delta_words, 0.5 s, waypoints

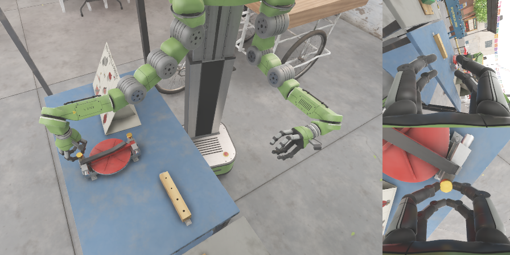R -474 870 522, -6 100 4, -52 0 -86, 18, tips 18 -17 146, 18 17 146, -18 5 141, -18 -5 141. L 378 757 487, -88 28 -39, -38 -90 21, 36, tips 18 26 147, 18 -26 147, -18 -26 147, -18 26 147. Base. Camera 1768, 3 79 61, 100 -4 0

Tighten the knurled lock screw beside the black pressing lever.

R right 8 up 1 away 5 cw 29 close 15t500528485i500460477m500476485r500524485 L right 1 down 1 near 1 tipaway 0 close 1t500500500i500500500m500499500r500501500 B500500500
